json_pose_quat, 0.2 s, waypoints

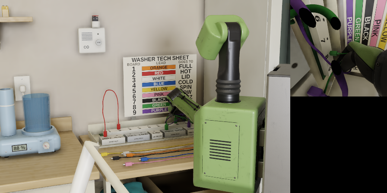R 463 -803 60, -36 -64 -68, 86 -51 2, 0, tips 12 37 124, 16 57 127, 7 45 63, -10 43 56. Base. Camera -189 1037 542, 42 -89 -19, -91 -42 -1
{"arm": {"position": [0.463, -0.803, 0.060], "rotation": [0.208, 0.796, 0.452, -0.344], "gripper": 0.000, "thumb": [0.012, 0.037, 0.124], "index": [0.016, 0.057, 0.127], "middle": [0.007, 0.045, 0.063], "ring": [-0.010, 0.043, 0.056]}, "base": [0.000, 0.000, 0.000]}

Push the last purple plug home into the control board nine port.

{"arm": {"position": [0.459, -0.806, 0.048], "rotation": [0.199, 0.798, 0.452, -0.346], "thumb": [0.019, 0.072, 0.107], "index": [0.023, 0.019, 0.105], "middle": [0.006, 0.045, 0.063]}, "base": [0.000, 0.000, -0.001]}
